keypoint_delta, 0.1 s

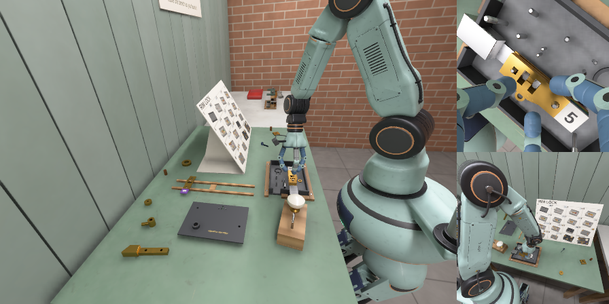R 230 473 674, -5 94 -34, 9 35 93, 38, tips 0 -27 147, 24 13 147, -23 13 146. Base. Camera 524, -3 49 87, 100 6 0

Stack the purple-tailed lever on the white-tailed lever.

R488470498506500498497501507t500498500i501500500m499501500 B500500500
